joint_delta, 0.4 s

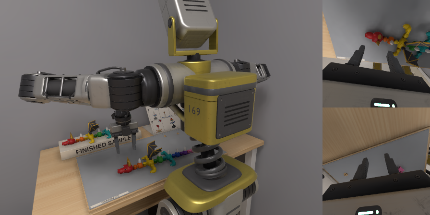R joints 79 75 -107 117 -105 67 -38, 341 -330 84, 0 1 -100, -99 11 0, 44. L joints 93 46 -115 131 -103 72 80, 303 156 130, -1 0 -100, -10 -99 0, 60. Torso joints 429. Base. Camera -405 377 516, 83 -48 -27, -51 -86 -4

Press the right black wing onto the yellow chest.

done
